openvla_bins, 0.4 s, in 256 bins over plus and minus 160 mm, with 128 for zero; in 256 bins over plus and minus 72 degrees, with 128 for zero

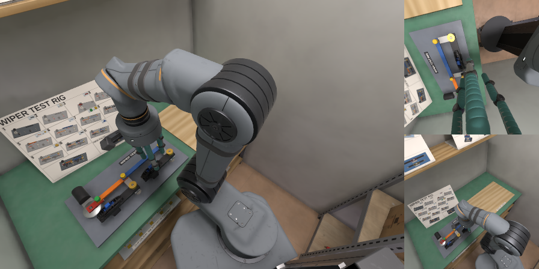R -158 75 591, -1 60 80, 99 14 -9, 56. Camera 731, 0 -61 -79

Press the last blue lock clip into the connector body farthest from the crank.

131 127 121 127 128 129 120
